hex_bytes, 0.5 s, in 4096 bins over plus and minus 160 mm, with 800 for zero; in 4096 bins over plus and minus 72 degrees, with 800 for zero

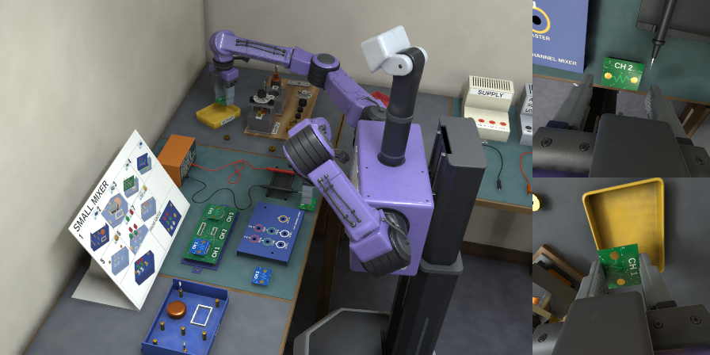R -113 1168 1823, 1 100 -1, -71 1 70, 43. L 155 1191 1371, 0 100 0, 23 0 97, 66. Base. Camera 1246, 2 64 77, 100 -3 0

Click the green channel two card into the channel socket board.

7C385481A800800800AA38018018288008008004CE800800800
